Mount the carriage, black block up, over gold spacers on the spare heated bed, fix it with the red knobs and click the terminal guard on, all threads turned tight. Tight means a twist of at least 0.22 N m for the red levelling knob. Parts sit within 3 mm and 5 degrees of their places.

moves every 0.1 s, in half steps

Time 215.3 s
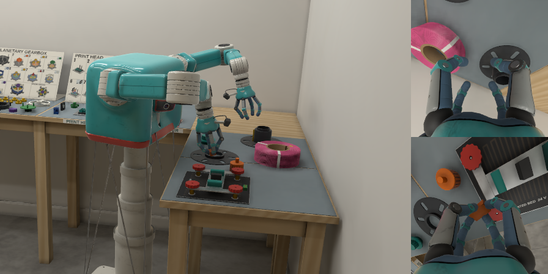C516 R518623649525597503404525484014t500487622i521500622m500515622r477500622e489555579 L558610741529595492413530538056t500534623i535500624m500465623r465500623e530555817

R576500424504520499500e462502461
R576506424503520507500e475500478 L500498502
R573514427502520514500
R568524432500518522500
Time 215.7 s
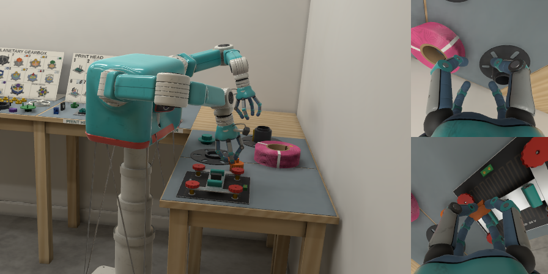C516 R535625633521598503402521500014t500487622i521500622m500515622r477500622e483556573 L558610741529595492413530538056t500534623i535500624m500465623r465500623e530555817

R558534443500516526500
R546540455498516526500
R529534472497512520500
R514524486498506512500
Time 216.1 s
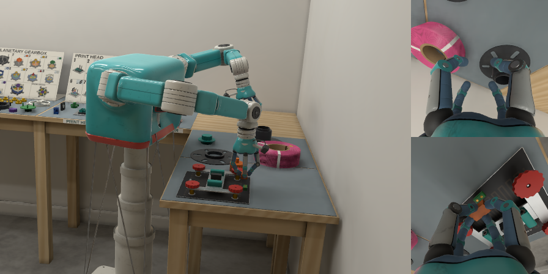C516 R545634622502600500401502510014t500487622i521500622m500515622r477500622e489562577 L559610741529595492413530538056t500534623i535500624m500465623r465500623e530555817

R505512495
hold
hold
hold
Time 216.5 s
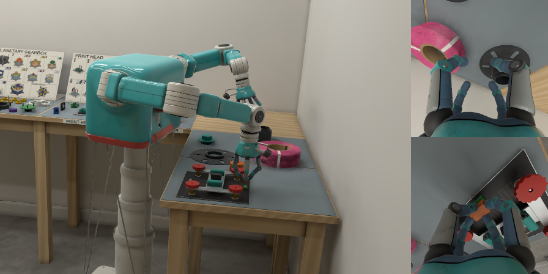C516 R545635622500600500401500511014t500487622i521500622m500515622r477500622e490563578 L558610741529595492413530538056t500534623i535500624m500465623r465500623e530555817

R500502500
R500508500
R500514500
R500516500
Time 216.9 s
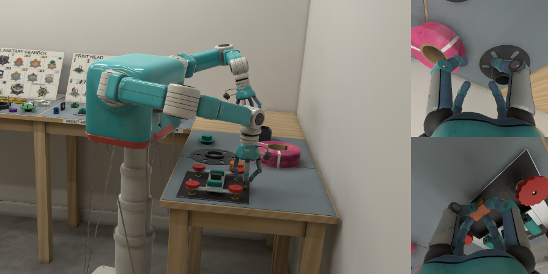C516 R545638622500600500401500511014t500487622i521500622m500515622r477500622e490564579 L559610741529595492413530538056t500534623i535500624m500465623r465500623e530555817

R498514500
R498514500
R498512500
R498512502
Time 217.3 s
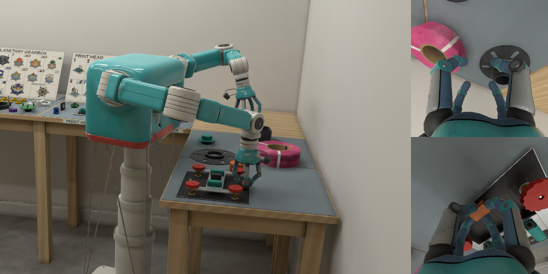C516 R546641621500600500401500511014t500487622i521500622m500515622r477500622e490566579 L558610741529595492413530538056t500534623i535500624m500465623r465500623e530555817

R498510500
R500506500
R498502500
R498500500
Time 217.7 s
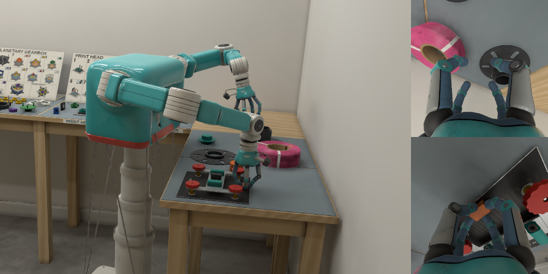C516 R546643622500600500401500511014t500487622i521500622m500515622r477500622e490567579 L558610741529595492413530538056t500534623i535500624m500465623r465500623e530555817

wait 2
R498502500t500531473i457500461m500458456r544500461
R498506500t500533470i456500457m500457452r546500457
R498510500i455500456m500457452
R498516500
R498520500
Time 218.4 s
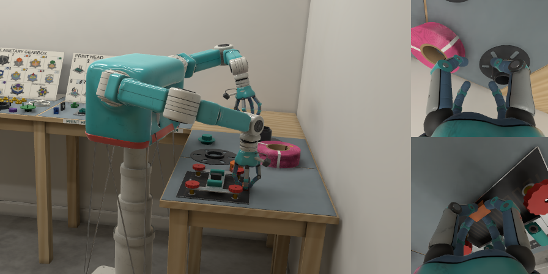C516 R546643622501600500401501511013t500488621i521500621m500515622r478500622e491568579 L558609742529595492413530538056t500534623i535500624m500465623r465500623e530555817

R498524500
R498528498
R496528497
hold
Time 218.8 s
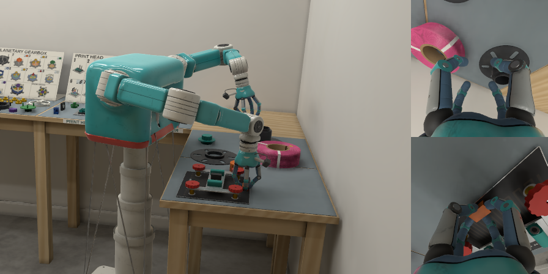C516 R546644622501600500401501511013t500488621i520500621m500515621r478500621e491568579 L558609742529595491413530538056t500534623i535500624m500465623r465500623e530555817

hold
R496522497
R496518497
R498508498
R496500499
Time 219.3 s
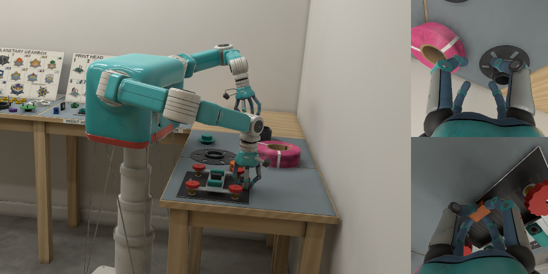C516 R546644622501600500401501511013t500488621i520500621m500514621r478500621e491568579 L558610742529595491413530538056t500534623i535500624m500465623r465500623e530555817

R498494500
R498492500
R498492500
hold
R498492500
hold
R498492500
R498494500
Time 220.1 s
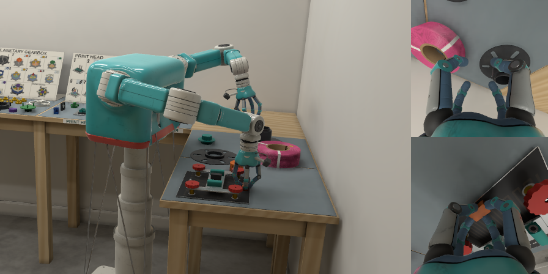C516 R546643622500600500401500511013t500488621i520500621m500515622r477500622e490568579 L559610741529595492413530538056t500534623i535500624m500465623r465500623e530555817

R498496500t500527479i462500471m500462467r539500471
Rt500510494i484500493m500484492r516500493
Rt500499500i500500501m500500501r500500501
Rt500498500i501500500m500501500r499500500
Rt500497499i502500499m500502499r498500499
Rt500497500i503500499m500503499r497500499
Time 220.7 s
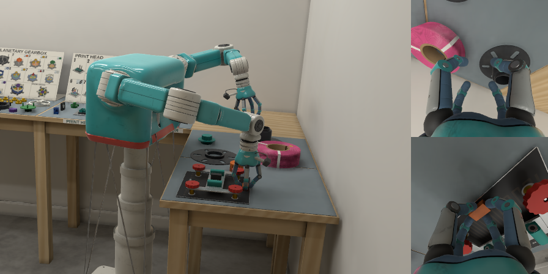C516 R546643622500600500401500511019t500485622i523500623m500517623r475500623e490568579 L558610741529595492413530538056t500534623i535500624m500465623r465500623e530555817

Rt500484501i513500500m500515500r487500500
Rm500516501
Ri508500501m500512501r493500501
Rt500495500i501500500m500505500r500500501
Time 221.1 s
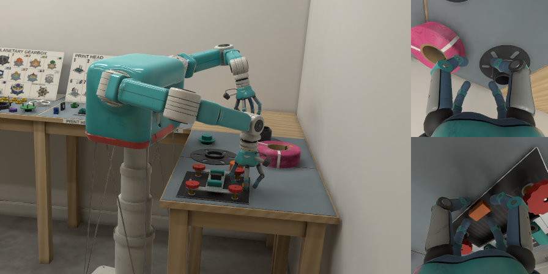C516 R546643621500600500401500511048t500469623i534500622m500531623r464500623e490568579 L558610741529595492413530538056t500534623i535500624m500465623r465500623e530555817

R498496500r504500500
R498488500i498500500
R498474502r502500500
R496450501499500494500
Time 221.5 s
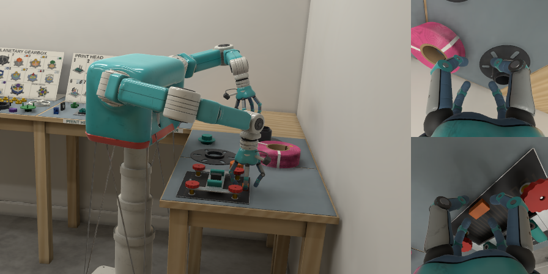C516 R546641621500600500401500511051t500467623i533500623m500532623r467500623e490566579 L559610741529595492413530538056t500534623i535500624m500465623r465500623e530555817

R490428496496500487500
R478414488493500479500
R466408482493500470500
R448414469495500471500e425440451
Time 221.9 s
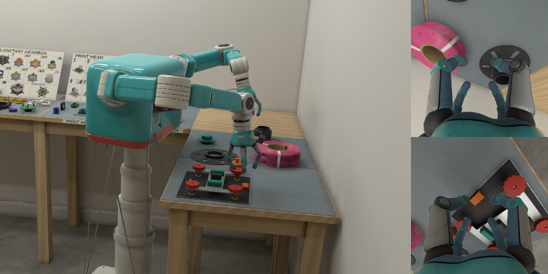C516 R542623619516599496402516511051t500467623i532500623m500532623r467500623e482556572 L559610741529595492413530538056t500534623i535500624m500465623r465500623e530555817

R434426456494500475500
R422442448493500483500
R416458445493500493500
R414474443
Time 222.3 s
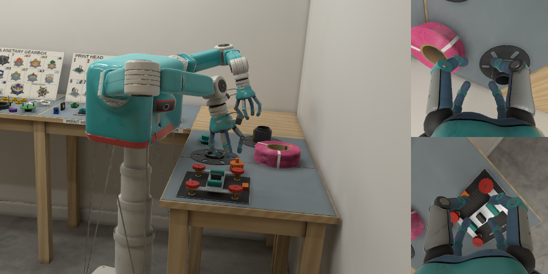C516 R528611610529595492405530510051t500467623i532500623m500532623r467500623e461547561 L558610741529595492413530538056t500534623i535500624m500465623r465500623e530555817

R422490446497502504500
R440500459497502506500
R464504476
R482502489499500504500
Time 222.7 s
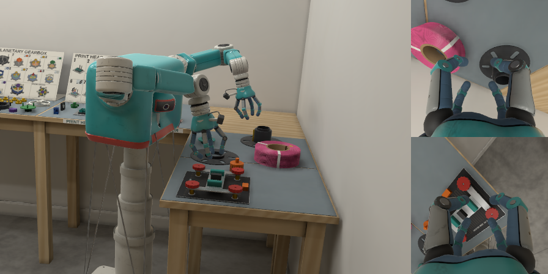C516 R513610599528596489405529510051t500467623i532500623m500532623r467500623e445546557 L558610741529595492413530538056t500534623i535500624m500465623r465500623e530555817

hold
hold
R500498500
hold
